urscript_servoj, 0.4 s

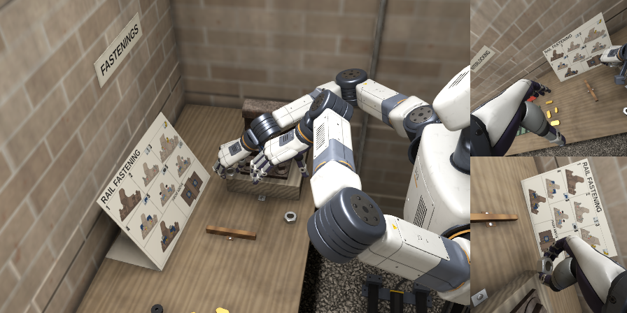R joints 62 65 -71 102 47 -56 18, 604 -363 124, 13 -32 -94, 93 36 0, 33, tips 15 24 124, 24 72 125, 6 72 125, -10 42 56, -22 42 51. L joints 126 10 -91 105 -92 89 -85, 446 -68 399, 0 0 -100, -100 0 0, 96, tips 15 12 123, 21 -106 124, 4 -106 125, -13 -107 122, -28 -104 102. Torso joints 707. Base. Camera 458 796 1223, 8 -74 -66, -100 -6 -6
servoj([1.0889, 1.1270, -1.2397, 1.7816, 0.8229, -0.9761, 0.3190]) # right
rq_move(167) # right
set_thumb([0.015, 0.024, 0.124]) # right
set_index([0.024, 0.072, 0.125]) # right
set_middle([0.006, 0.072, 0.125]) # right
set_ring([-0.010, 0.042, 0.056]) # right
set_little([-0.022, 0.042, 0.051]) # right
servoj([2.1910, 0.1825, -1.5876, 1.8408, -1.6002, 1.5563, -1.4822]) # left
rq_move(0) # left
set_thumb([0.015, 0.012, 0.123]) # left
set_index([0.021, -0.106, 0.124]) # left
set_middle([0.004, -0.106, 0.125]) # left
set_ring([-0.013, -0.107, 0.122]) # left
set_little([-0.028, -0.104, 0.102]) # left
set_torso([0.707])
set_base([0.000, 0.000, 0.0000])

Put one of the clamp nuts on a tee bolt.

servoj([1.1392, 1.4446, -1.1723, 1.8865, 1.3190, -0.8637, -0.2538]) # right
rq_move(207) # right
set_thumb([0.017, 0.050, 0.116]) # right
set_index([0.022, 0.057, 0.121]) # right
set_middle([0.005, 0.059, 0.121]) # right
set_ring([-0.010, 0.043, 0.056]) # right
set_base([0.000, 0.000, -0.0002])
